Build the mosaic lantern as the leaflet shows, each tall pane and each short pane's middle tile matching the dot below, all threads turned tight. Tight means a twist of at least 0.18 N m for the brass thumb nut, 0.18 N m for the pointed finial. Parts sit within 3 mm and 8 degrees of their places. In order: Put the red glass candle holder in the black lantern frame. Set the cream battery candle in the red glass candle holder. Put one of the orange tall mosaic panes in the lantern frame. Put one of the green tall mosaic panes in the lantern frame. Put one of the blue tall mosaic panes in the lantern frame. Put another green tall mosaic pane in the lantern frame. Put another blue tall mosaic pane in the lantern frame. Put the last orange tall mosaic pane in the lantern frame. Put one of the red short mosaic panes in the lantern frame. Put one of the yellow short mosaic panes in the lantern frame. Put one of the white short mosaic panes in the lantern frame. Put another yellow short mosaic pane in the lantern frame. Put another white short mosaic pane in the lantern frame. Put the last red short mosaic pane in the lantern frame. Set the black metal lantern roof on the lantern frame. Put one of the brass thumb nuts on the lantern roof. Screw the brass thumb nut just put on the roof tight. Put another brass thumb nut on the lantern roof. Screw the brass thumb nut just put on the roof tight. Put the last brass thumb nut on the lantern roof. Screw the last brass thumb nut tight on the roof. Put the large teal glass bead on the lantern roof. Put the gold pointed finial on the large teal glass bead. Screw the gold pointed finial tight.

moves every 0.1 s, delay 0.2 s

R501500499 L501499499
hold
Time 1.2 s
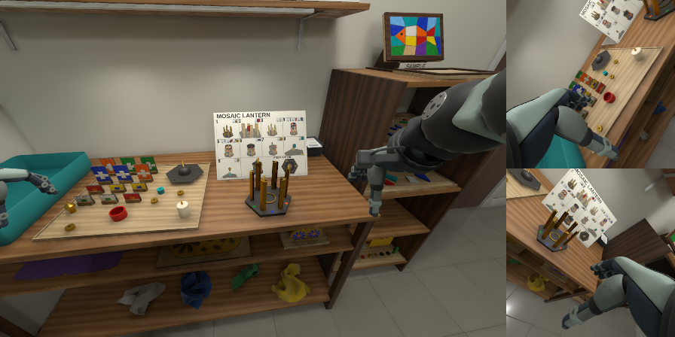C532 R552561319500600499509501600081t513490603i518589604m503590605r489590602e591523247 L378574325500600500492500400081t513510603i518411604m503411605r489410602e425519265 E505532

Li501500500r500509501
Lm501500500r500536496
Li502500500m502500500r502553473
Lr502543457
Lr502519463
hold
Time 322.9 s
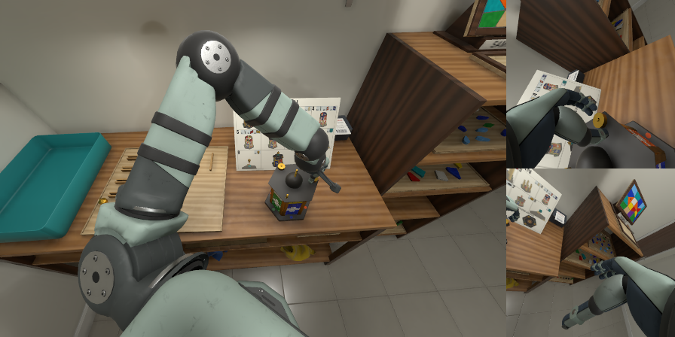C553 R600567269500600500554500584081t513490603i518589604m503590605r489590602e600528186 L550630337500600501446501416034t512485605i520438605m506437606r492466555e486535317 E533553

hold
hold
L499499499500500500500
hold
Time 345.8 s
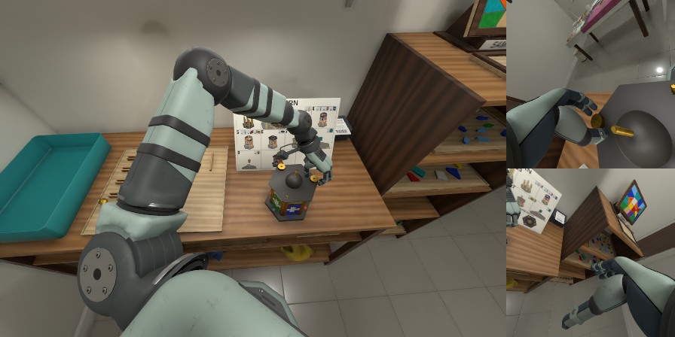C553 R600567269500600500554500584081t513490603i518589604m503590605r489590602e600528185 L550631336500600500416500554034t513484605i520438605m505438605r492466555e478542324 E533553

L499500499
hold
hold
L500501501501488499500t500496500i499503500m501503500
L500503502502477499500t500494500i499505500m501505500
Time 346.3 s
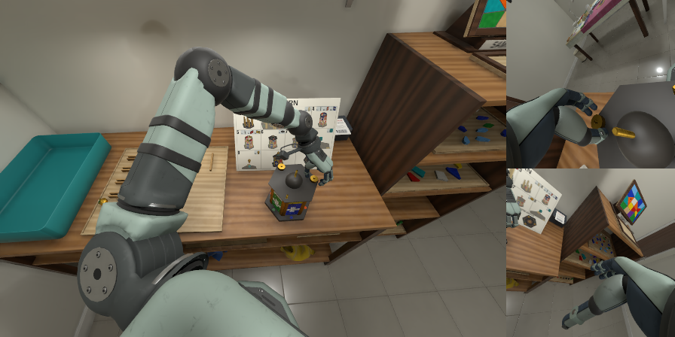C553 R600567269500600500554500584081t513490603i518589604m503590605r489590602e600528185 L550631335500600500416500554034t513484605i520438605m505438605r492466555e478542324 E533553

L499502501501483500500t500494500m500505500
L499501500t500495500i500505500m500505500
Lt500495500i500504500m500505500
Lt500500499i500505500m500505500
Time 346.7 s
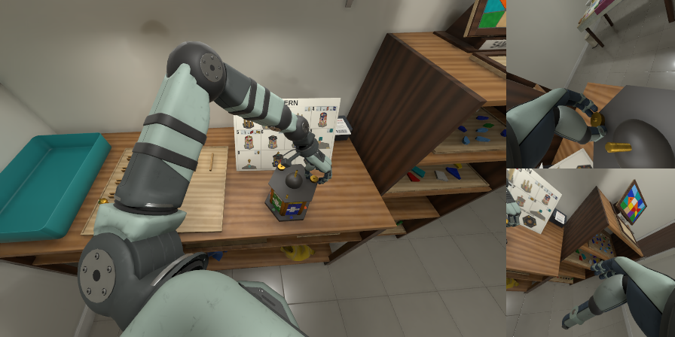C553 R600567269500600500554500584081t513490603i518589604m503590605r489590602e601528186 L550632336501600501406500534024t513479605i520442605m505442605r492466555e476540324 E533553

Lt500499499i500501500m500501500
Lt501486496i499505498m500505497r500500499
Lt502473491i499510496m499510495r500500497
L498500499500501500500t504466485i498515494m499515493
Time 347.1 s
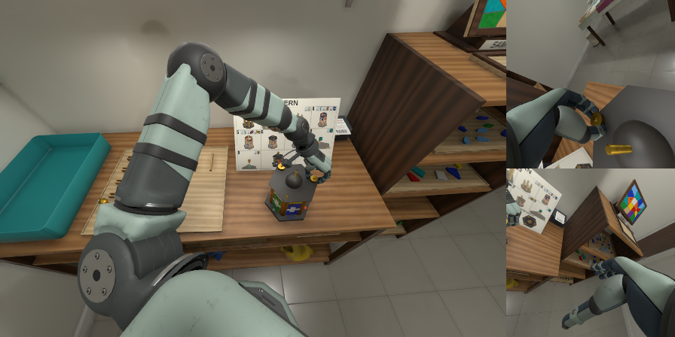C553 R600567269500600500554500584081t513490603i518589604m503590605r489590602e600528186 L550632336501600501406500534020t513478604i520446605m505446605r492466555e476540324 E533553

L499500499500506499500r500500498
L499499499500511499500i498516494r500500498
L499499499500516500500r500500498
L499500499500520500500t503469486r500500498
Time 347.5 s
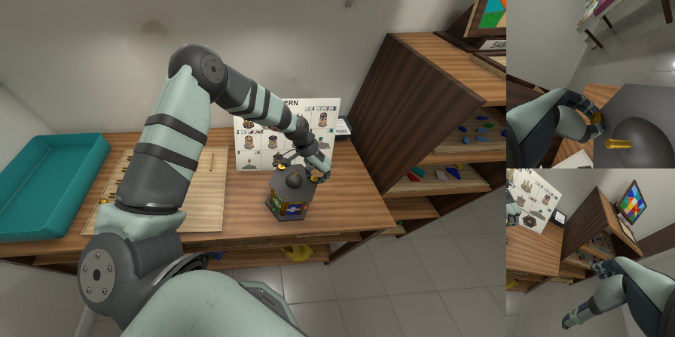C553 R600567269500600500554500584081t513490603i518589604m503590605r489590602e600528185 L550632336501600501409501542017t514475604i520445605m505447605r492466552e477541324 E533553

L499499499500522500500t501472488i497515495m500512495r500500498
L499499498500522500500t500471487i497515495m500513494r500500498
L498500498500522500500t499470486i497517494r500499498
L498500498500522500500
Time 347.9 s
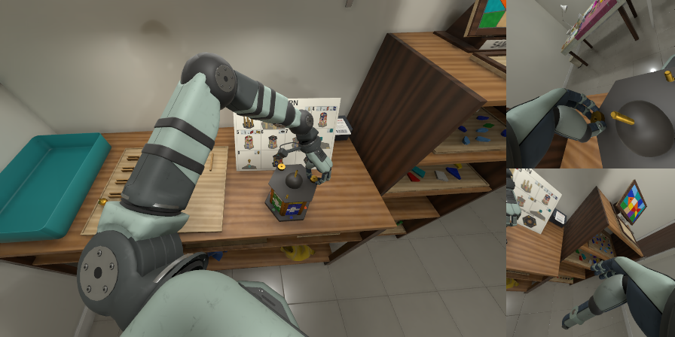C553 R600567269500600500554500584081t513490603i518589604m503590605r489590602e600528185 L550632336501600501427501569016t516475604i521445605m504447605r492466549e481545325 E533553

L498499498500522500500r500499499
L498499499500521500500
L498499499500518500500
L497499498500514500500t497471486m501514493r500499499
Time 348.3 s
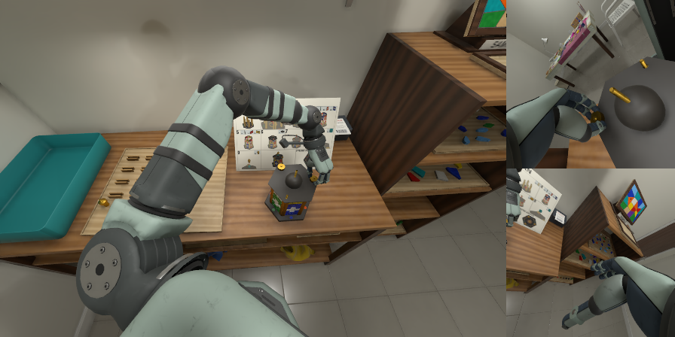C553 R599567269500600500554500584081t513490603i518589604m503590605r489590602e600528185 L550632336502600500453501588015t517474604i522446605m504447605r492465548e487551325 E533553

L497499498500508500500
L497499498500503500500
Lt495471486m500513494
hold
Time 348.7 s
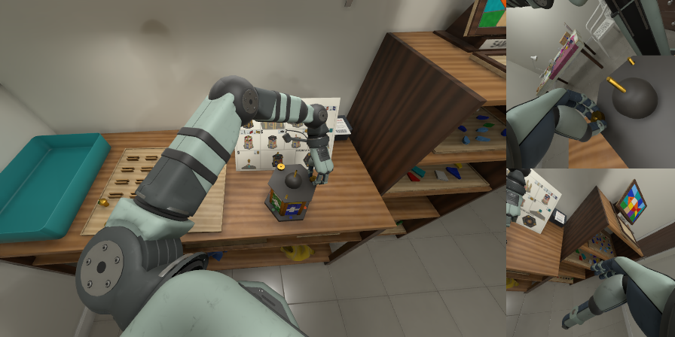C553 R599567269500600500554500584081t513490603i518589604m503590605r489590602e600528185 L550632336502600500465500594015t518474604i522446605m505448605r492464547e489553324 E533553

Lt495477491i497512496m500510496
Lt498492498i499504499m501503499
Lt500501500i500499500m501500500
Lm501499500
Lt500500499i500499500
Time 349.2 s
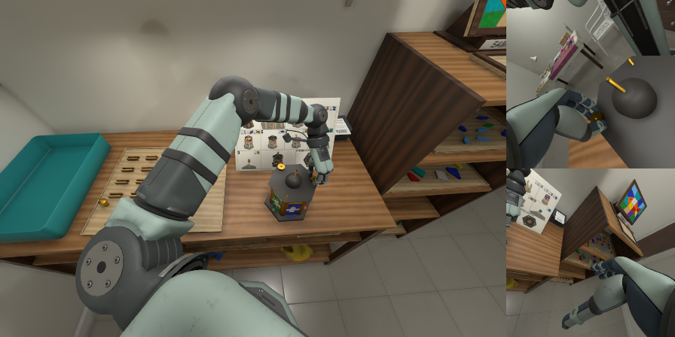C553 R599567269500600500554500584081t513490603i518589604m503590605r489590602e600528185 L550632336502600500466501594017t518476604i522445605m504447605r492464547e489553324 E533553

Lt500500499m500500499
Lt500502500i500497500m500498499
Lt498506500i500494500m500494499r500501502
Lt496507501i499493500m501491500r500501504
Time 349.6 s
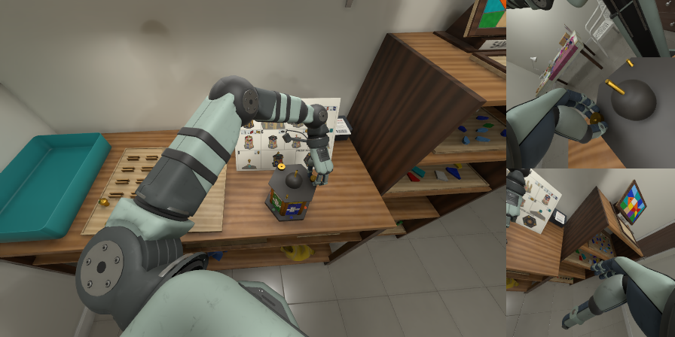C553 R600567269500600500554500584081t513490603i518589604m503590605r489590602e600528185 L550632336502600500466501594021t518478604i522444605m504444605r492464547e490553324 E533553

Li499496500m501494500r500501504
Lt497502500i499498500m501498501r500501505
Lr500501504
Lr500501504
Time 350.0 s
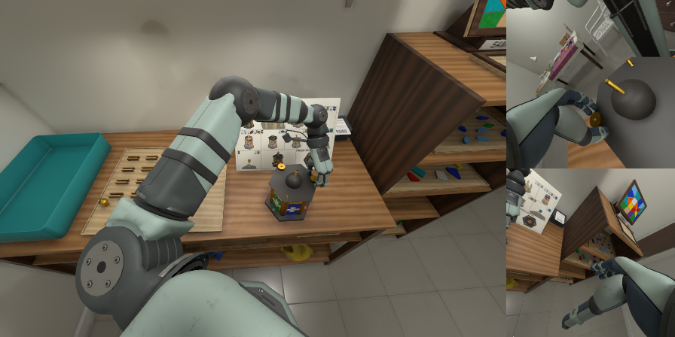C553 R600567269500600500554500584081t513490603i518589604m503590605r489590602e600528185 L550632336502600500466501594034t514484605i521438605m505436605r492465551e490553324 E533553

Lt499500500
hold
hold
L499498500
L499497500
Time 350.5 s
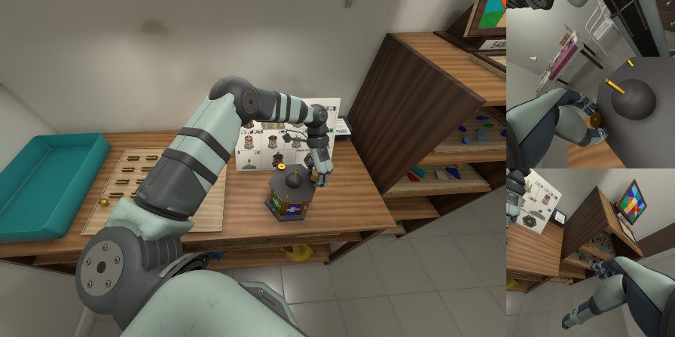C553 R600567269500600500554500584081t513490603i518589604m503590605r489590602e600528185 L550632336502600500466501594034t513484604i520437605m506437605r492466555e490553324 E533553

L498497499
hold
hold
hold
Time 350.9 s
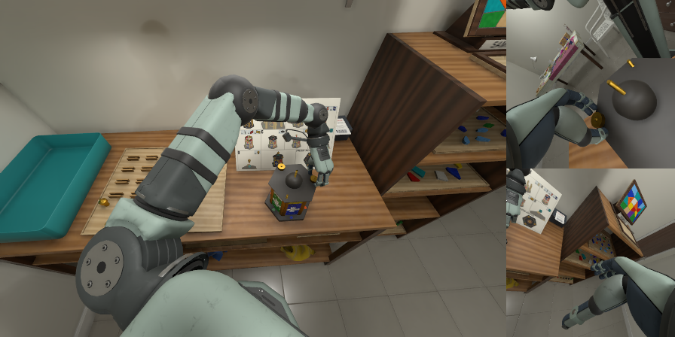C553 R600567269500600500554500584081t513490603i518589604m503590605r489590602e600528185 L550631336502600500466501594034t513484604i520437605m506437605r492466555e489553324 E533553

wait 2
L500500499500504500500t500497500i499503500m500504500
L500500499500508501500t500495500i499505500m500505500
L500501499500506501500i500505500m500506500
L499502499t500496500i500505500m500506500
Lt500496500i500505500m500506500
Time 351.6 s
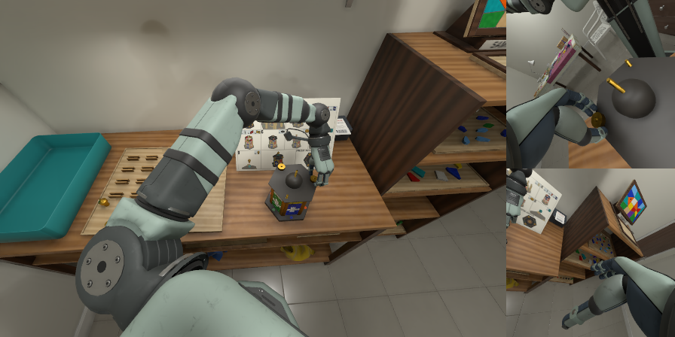C553 R600567269500600500554500584081t513490603i518589604m503590605r489590602e600528185 L550631336501600500472500596027t513481604i520441605m506441606r492466555e491555324 E533553

Lt499501500i500505500m500506500
Li500505500m500501499
Lt500492498i500503499m500504498
Lt502478493i499507497m499509495r500500498
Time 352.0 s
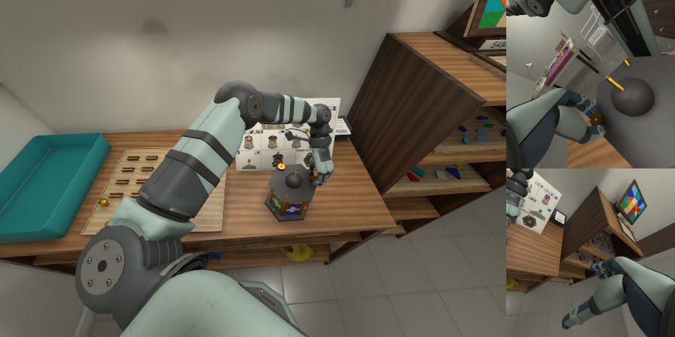C553 R600567269500600500554500584081t513490603i518589604m503590605r489590602e600528185 L550632336501600500473500596021t513480605i520446606m506446606r492466555e492555324 E533553

L498499500500501500500t503470488i498512495m499514493
L498499500500506500500t502477492i498510496m499512495r500500497
L499499499500512500500
L499499499500518500500r500500498
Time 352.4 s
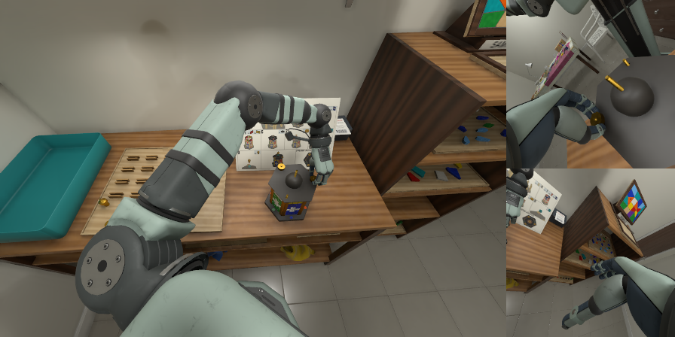C553 R600567269500600500554500584081t513490603i518589604m503590605r489590602e600528185 L550632336500600500475500597017t513476604i520447605m505446605r492466554e492556324 E533553

L498499499500522499500t500476491i498511496m500512495r500500498
L498499499500523500500t499474489i498513495m500513494r500500498
L497499500500523500500t498471488i498515495m500514494r500500498
L497499499500520500500t497470486i499517494m500514493r500500498
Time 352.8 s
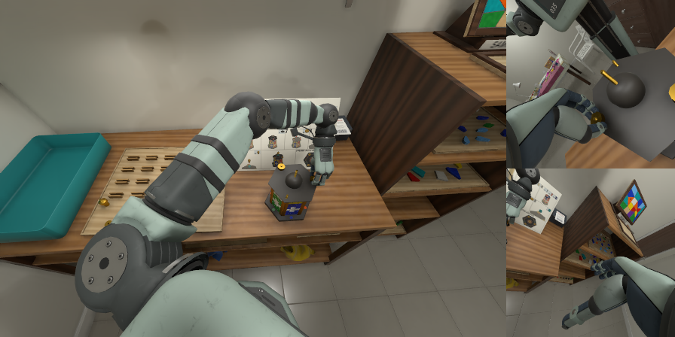C553 R599567269500600500554500584081t513490603i518589604m503590605r489590602e600528185 L550632336501600500503500600017t518476604i519446605m504448605r492466551e498562322 E533553

L496499499500515500500m500513494r500499498
L495499500500509500500i499518493m500512494
hold
Lt497471487r500499499
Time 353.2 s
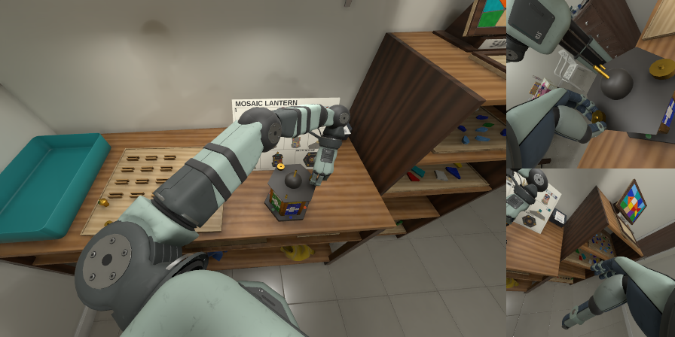C553 R599568269500600500554500584081t513490603i518589604m503590605r489590602e599528185 L550632336501600499529500596015t516475604i520445605m505450605r492466548e501567320 E533553

hold
Lt497477491i498514495m500508496
Lt499492498i499505499m500503499
Lt500501500i500499500m500499500r500501501
hold
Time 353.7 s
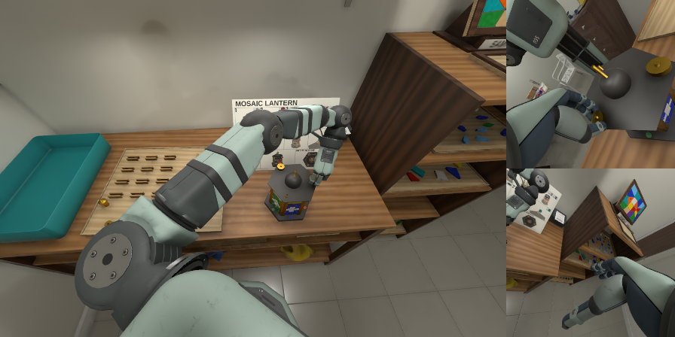C553 R599567269500600500554500584081t513490603i518589604m503590605r489590602e599527186 L550632336501600499531500595016t516476604i521445605m505450605r492464547e501567320 E533553

Li500499500m500499500
L496499500t500500499
Lt500502500i500497500m500498500
Lt499506500i500494500m501492499r500500502
Lt498507500i500494500m501489499r500501504
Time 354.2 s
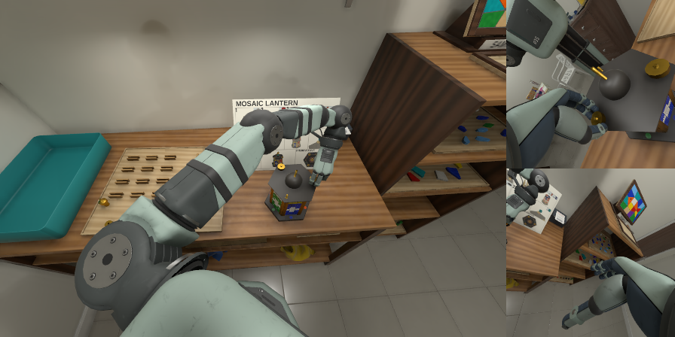C553 R599567269500600500554500584081t513490603i518589604m503590605r489590602e600528186 L550632336501600499531500595022t516479604i521442605m505446605r492465548e502567320 E533553

Lt498504500i499497500m501490499r500501505
Lm500496501r500500504
Lt498500501m500500501r500500503
Lm500502501
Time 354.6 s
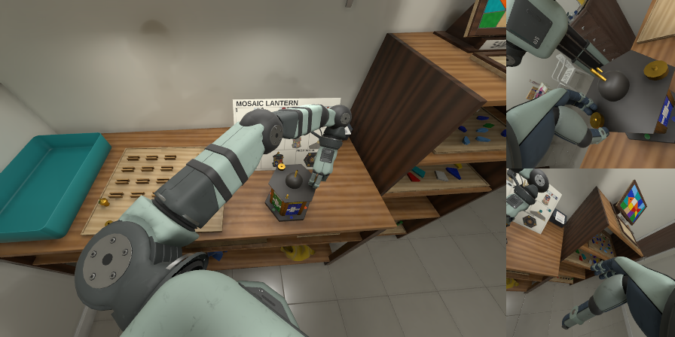C553 R600567269500600500554500584081t513490603i518589604m503590605r489590602e600528185 L550632336501600499531500595036t514484604i520437606m506435605r492466553e502567320 E533553

hold
Lm500501500r500500501
L498499499
L498498499
L498497499
L498497499
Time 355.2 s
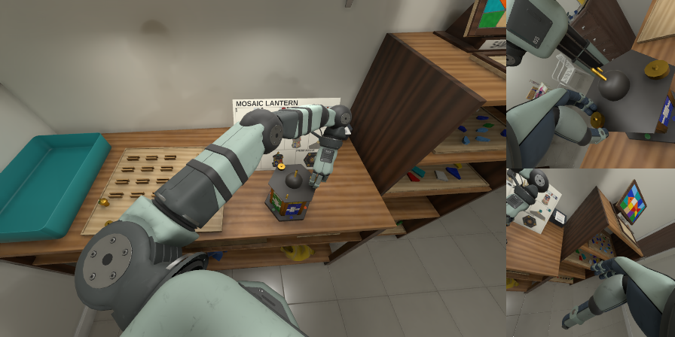C553 R599567269500600500554500584081t513490603i518589604m503590605r489590602e600528185 L550632336501600499531500595035t513484605i520437606m505437606r492466555e502567320 E533553

hold
hold
L498499500
hold
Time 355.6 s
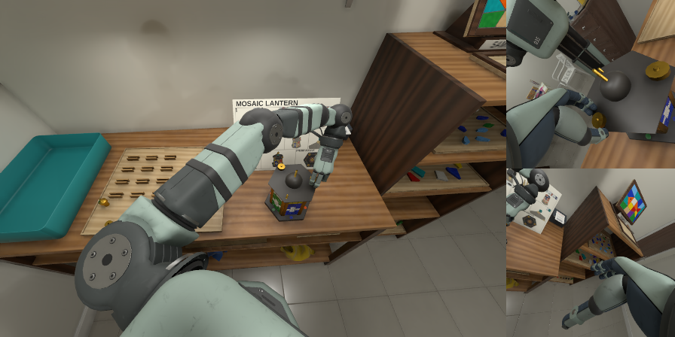C553 R599567269500600500554500584081t513490603i518589604m503590605r489590602e600528185 L550631336501600499531500595035t513484605i520437606m505437606r492466556e502566320 E533553

hold
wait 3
L497499499
hold
hold
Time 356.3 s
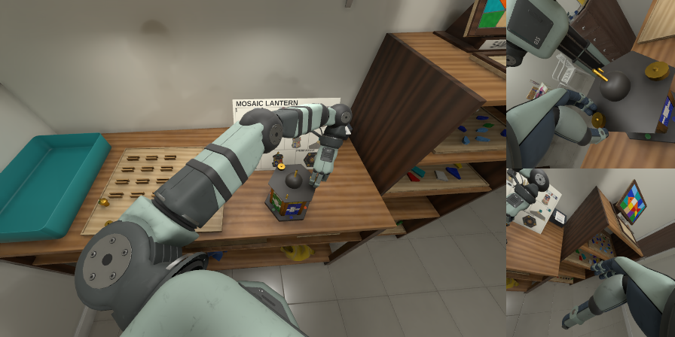C553 R599567269500600500554500584081t513490603i518589604m503590605r489590602e600528185 L550631336501600499531500595035t513484605i520437606m505437606r492466556e502566320 E533553

hold
L498500499t500495500i500504500m500504500
L498501498t500494500i500505500m500506500
L498502498t500494500i500506500m500506500
L498502499t500494500i500506500m500506500
Lt500499500i500506500m500506500
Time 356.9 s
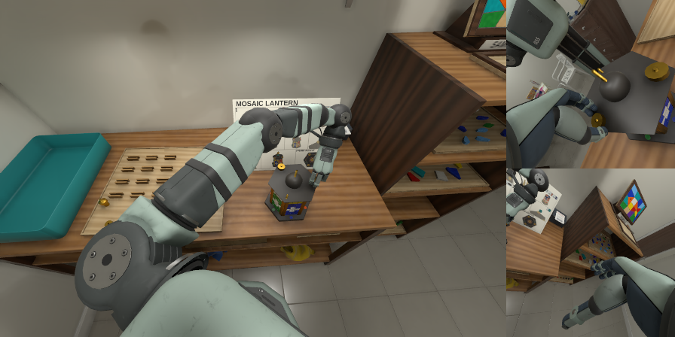C553 R599567269500600500554500584081t513490603i518589604m503590605r489590602e600528185 L550631336501600499531501595026t513480605i520441606m505442606r492466556e502566320 E533553

Li500506500m500506500
Lt500500499i500506500m500501499
Lt501490498i500503499m500504498
L499500500t502476493i499508497m499510496r500500498
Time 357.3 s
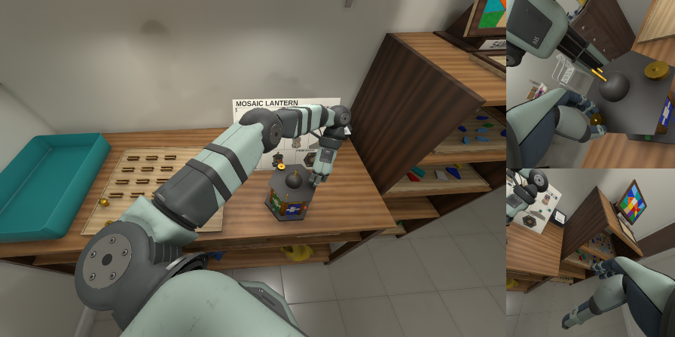C553 R600567269500600500554500584081t513490603i518589604m503590605r489590602e600528186 L550632336501600499531501595020t513480605i520447606m506446606r492466556e502566320 E533553

Lt503468487i498513494m499515493
L499499499500504500500r500500497
L499499499500510500500t503469487i497514494m499517492
L499499499500514500500t503468485i497515494m499518491r500500498e509506494
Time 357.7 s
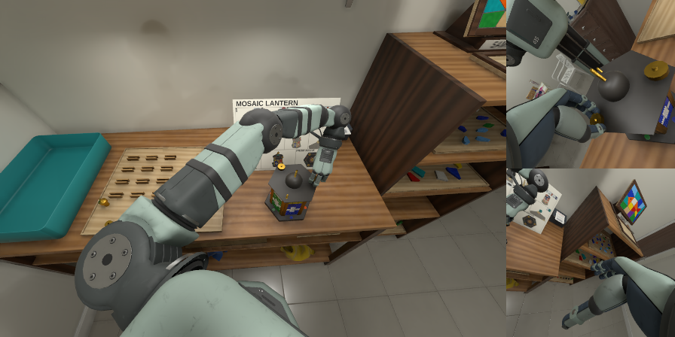C553 R600567269500600500554500584081t513490603i518589604m503590605r489590602e600528185 L550632336501600499531501595016t513476605i521449605m505446606r492466554e502567320 E533553

L498499498501517500500t503467485m499519491r500500498
L498499499501518500500i497516493r500500498
L498499500500518500500t500467484m497517492r500500498
L498499500500515500500
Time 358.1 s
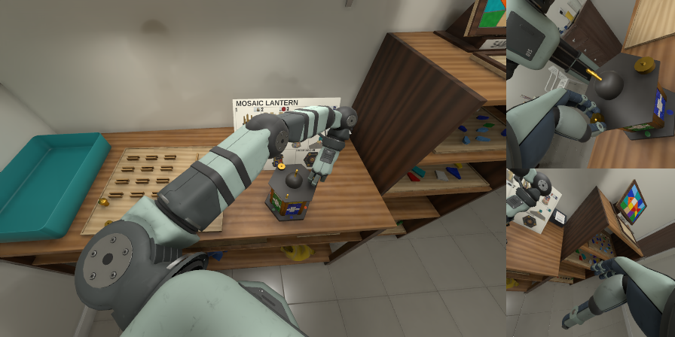C553 R599567269500600500554500584081t513490603i518589604m503590605r489590602e600528186 L550632336500600500552500585015t517476605i521449605m508447605r492466551e506569317 E533553

L498499500500512500500t497467484r500499498e507503494
L498499499500507500500
Lt496469485r500499498
hold
